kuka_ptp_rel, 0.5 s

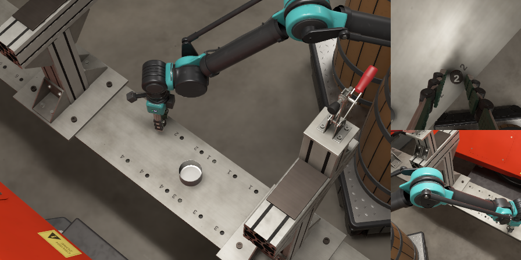R joints 95 69 132 0 90 -165, 138 -850 38, 0 0 -100, -94 34 0, 36. Camera 1118 -776 1825, -46 1 -89, 10 99 -4

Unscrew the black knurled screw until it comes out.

PTP_REL {A1 -0.02, A2 0.16, A3 -0.19, A4 -0.09, A5 0.22, A6 48.95}
GRIP(36.2)
